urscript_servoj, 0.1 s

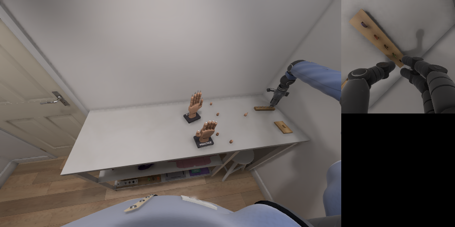R joints 85 52 -100 43 -69 -9 123, 888 -865 926, 10 -30 -95, 74 -62 28, 11, tips 0 -18 177, 15 16 178, -15 16 178. Torso joints 797. Base. Camera 136 -7 1611, 66 3 -75, 4 -100 -1
servoj([1.4779, 0.9123, -1.7461, 0.7508, -1.2089, -0.1559, 2.1506])
rq_move(236)
set_thumb([0.000, -0.018, 0.177])
set_index([0.015, 0.016, 0.178])
set_middle([-0.015, 0.016, 0.178])
set_torso([0.797])
set_base([0.000, 0.000, 0.0000])

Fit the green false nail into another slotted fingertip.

servoj([1.4734, 0.9109, -1.7450, 0.7486, -1.2057, -0.1553, 2.1501])
set_index([0.015, 0.017, 0.178])
set_middle([-0.015, 0.016, 0.179])
set_base([0.000, 0.000, -0.0005])
